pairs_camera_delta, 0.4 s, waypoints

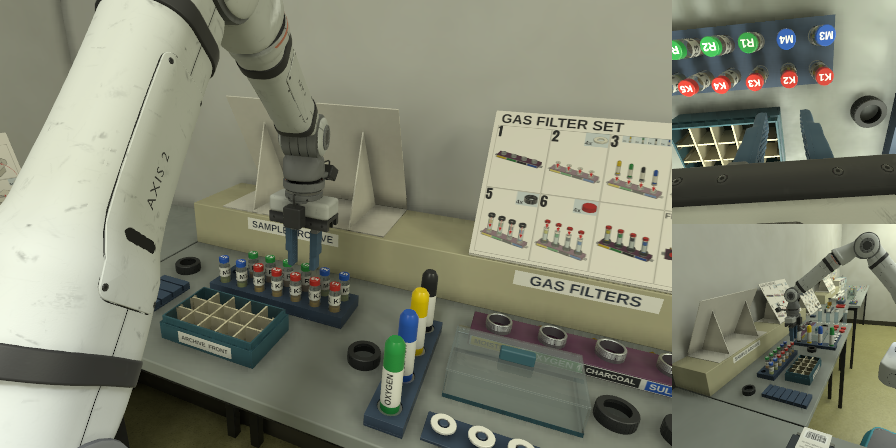R -59 65 791, -4 93 37, 91 18 -36, 32. Camera 486, 3 -93 -37

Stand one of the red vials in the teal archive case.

position x=+56 y=+10 z=+11 rotation rx=+0.1 ry=+0.1 rz=-0.2
